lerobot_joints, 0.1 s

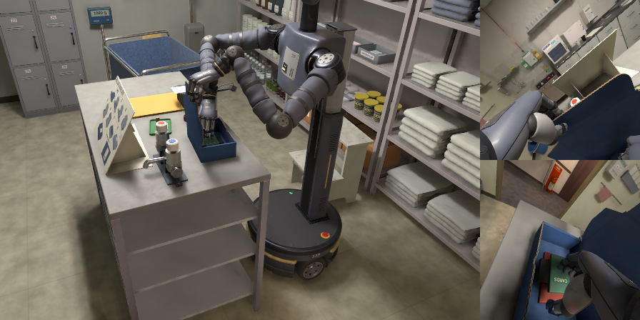R joints 80 30 -96 104 70 -46 13, 485 17 904, 0 -2 -100, 41 91 -2, 62, tips 15 8 124, 22 85 126, 4 85 125, -12 86 122, -26 85 110. L joints 62 27 -45 116 28 -101 50, 576 105 1108, 27 -1 -96, -96 4 -27, 0, tips 15 -39 123, 21 -51 124, 4 -51 125, -13 -51 122, -27 -50 110. Torso joints 708. Base. Camera 942 1463 1748, -32 -77 -55, -93 37 2
{"right_j1.pos": 79.6, "right_j2.pos": 29.7, "right_j3.pos": -96.3, "right_j4.pos": 103.7, "right_j5.pos": 70.1, "right_j6.pos": -45.9, "right_j7.pos": 13.2, "right_grip.pos": 65, "right_thumb_x.pos": 15.1, "right_thumb_y.pos": 8.2, "right_thumb_z.pos": 124.4, "right_index_x.pos": 21.6, "right_index_y.pos": 85.3, "right_index_z.pos": 125.5, "right_middle_x.pos": 4.0, "right_middle_y.pos": 85.3, "right_middle_z.pos": 125.3, "right_ring_x.pos": -12.4, "right_ring_y.pos": 86.1, "right_ring_z.pos": 121.9, "right_little_x.pos": -26.2, "right_little_y.pos": 84.8, "right_little_z.pos": 110.3, "left_j1.pos": 62.4, "left_j2.pos": 26.8, "left_j3.pos": -45.1, "left_j4.pos": 116.1, "left_j5.pos": 27.6, "left_j6.pos": -100.9, "left_j7.pos": 50.3, "left_grip.pos": 0, "left_thumb_x.pos": 15.4, "left_thumb_y.pos": -38.7, "left_thumb_z.pos": 123.3, "left_index_x.pos": 20.9, "left_index_y.pos": -50.8, "left_index_z.pos": 123.9, "left_middle_x.pos": 3.8, "left_middle_y.pos": -50.7, "left_middle_z.pos": 125.4, "left_ring_x.pos": -12.9, "left_ring_y.pos": -51.4, "left_ring_z.pos": 122.1, "left_little_x.pos": -27.2, "left_little_y.pos": -49.6, "left_little_z.pos": 109.5, "t1.pos": 707.7, "forward.pos": 0.0, "left.pos": 0.0, "turn_left.pos": 0.0}

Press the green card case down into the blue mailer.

{"right_j1.pos": 79.3, "right_j2.pos": 29.1, "right_j3.pos": -97.1, "right_j4.pos": 102.8, "right_j5.pos": 70.8, "right_j6.pos": -46.9, "right_j7.pos": 12.7, "right_grip.pos": 64, "right_thumb_x.pos": 15.3, "right_thumb_y.pos": 8.1, "right_thumb_z.pos": 124.4, "right_index_x.pos": 21.5, "right_index_y.pos": 84.2, "right_index_z.pos": 125.4, "right_middle_x.pos": 4.2, "right_middle_y.pos": 83.5, "right_middle_z.pos": 126.3, "right_ring_x.pos": -12.5, "right_ring_y.pos": 85.9, "right_ring_z.pos": 121.9, "right_little_x.pos": -27.1, "right_little_y.pos": 88.0, "right_little_z.pos": 108.9, "left_j1.pos": 59.6, "left_j2.pos": 28.7, "left_j3.pos": -46.9, "left_j4.pos": 121.2, "left_j5.pos": 20.5, "left_j6.pos": -97.8, "left_j7.pos": 52.9, "left_grip.pos": 0, "left_thumb_x.pos": 19.3, "left_thumb_y.pos": -71.2, "left_thumb_z.pos": 106.6, "left_index_x.pos": 19.5, "left_index_y.pos": -35.6, "left_index_z.pos": 115.8, "left_middle_x.pos": 5.2, "left_middle_y.pos": -38.7, "left_middle_z.pos": 119.4, "left_ring_x.pos": -11.7, "left_ring_y.pos": -44.9, "left_ring_z.pos": 119.1, "left_little_x.pos": -27.1, "left_little_y.pos": -49.8, "left_little_z.pos": 109.5, "t1.pos": 707.2, "forward.pos": 0.0, "left.pos": 0.0, "turn_left.pos": 0.0}
